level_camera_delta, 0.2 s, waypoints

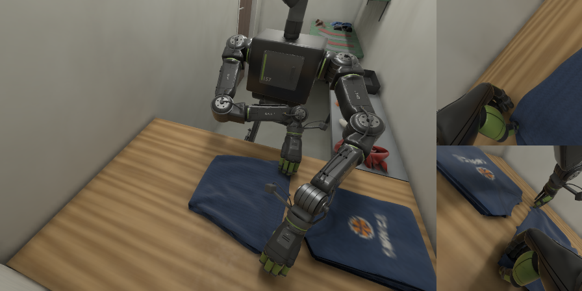R 308 658 566, -1 100 0, -20 0 -98, 26, tips 15 26 124, 21 67 125, 4 67 125, -13 68 122, -28 70 109. L 164 656 223, 1 100 -1, 66 0 75, 26, tips 15 -26 124, 21 -67 125, 4 -67 125, -12 -68 122, -28 -70 109. Base. Camera 675, 1 69 73, 100 -2 0

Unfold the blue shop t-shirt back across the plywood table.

R499504500500500500501t500500500i500500500m500500500r500500500l500500500 L501503501500500500501t500500500i500500500m500500500r500500500l500500500 B500500500
